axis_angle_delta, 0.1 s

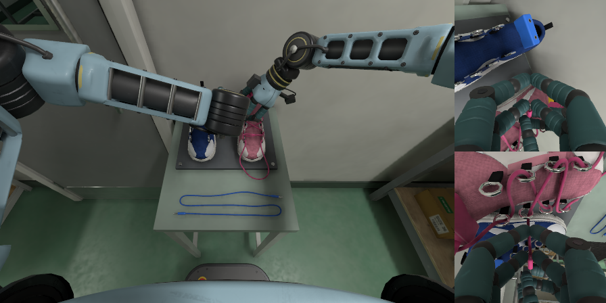R 550 -44 969, 5 53 -85, -100 -3 -7, 0, tips 19 -6 130, 19 6 130, -19 9 131, -19 -10 131. L 548 16 998, 77 7 -64, 61 -37 70, 0, tips 19 7 130, 19 -7 130, -19 -8 131, -19 8 131. Base. Head 0 55. Camera 142 -1 1371, 56 0 -83, 0 -100 0

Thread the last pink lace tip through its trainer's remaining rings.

right gripper: 0.0; thumb: 0.0 0.6 -0.2; index: 0.0 -0.9 -0.4; middle: 0.0 -1.2 -0.5; ring: 0.0 1.2 -0.5
left position: 0.0 0.0 0.0; thumb: 0.0 0.3 0.1; index: 0.0 -0.2 -0.1; middle: 0.0 0.0 0.0; ring: 0.0 0.0 0.0
base: 0.0 0.0 0.0
